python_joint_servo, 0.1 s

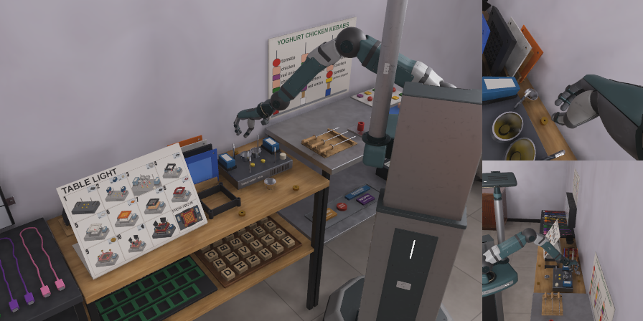R joints -83 58 84 -13 1, 134 713 133, 2 24 -97, 13 96 24, 14, tips 15 32 125, 24 61 125, 6 61 125. Torso joints 733. Base. Camera -1354 106 1033, 78 32 -54, 36 -93 -3
arm.servo_j([-1.446, 1.013, 1.465, -0.229, 0.014])
arm.gripper.move(0.014)
arm.move_thumb(0.015, 0.032, 0.125)
arm.move_index(0.024, 0.061, 0.125)
arm.move_middle(0.006, 0.061, 0.125)
torso.move(0.733)
base.move(0.000, 0.000, 0.000)

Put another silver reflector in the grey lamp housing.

arm.servo_j([-1.446, 1.012, 1.468, -0.230, 0.014])
arm.move_index(0.024, 0.061, 0.126)
base.move(0.029, 0.000, 0.033)
